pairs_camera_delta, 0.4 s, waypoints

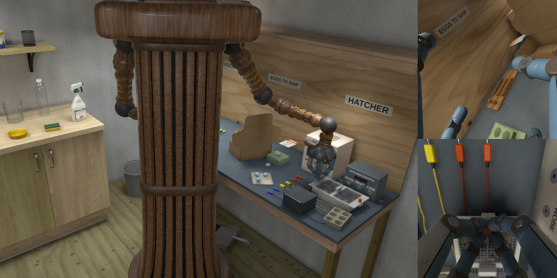R 580 190 1882, -3 91 42, 99 7 -7, 10, tips 0 -14 178, 14 0 178, 1 15 179, -15 0 179. L -24 -180 2339, 100 6 -4, -6 41 -91, 109, tips 0 65 179, 110 0 179, 0 -64 179, -129 0 171. Base. Camera 1858, 3 -91 -42

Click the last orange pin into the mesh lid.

R: position x=+1 y=+3 z=-1 grip=-10 thumb thumb_x=+0 thumb_y=+14 thumb_z=-8 index index_x=-22 index_y=+1 index_z=-14 middle middle_x=-1 middle_y=-23 middle_z=-15 ring ring_x=+23 ring_y=+1 ring_z=-14 | L: position x=+0 y=+0 z=+0 rotation rx=+0.0 ry=+0.0 rz=-0.1 grip=+1 thumb thumb_x=+0 thumb_y=+0 thumb_z=+0 index index_x=+0 index_y=+0 index_z=+0 middle middle_x=+0 middle_y=+0 middle_z=+0 ring ring_x=+1 ring_y=+0 ring_z=+0 | base forward=+0 left=+0 turn_left=+0.0
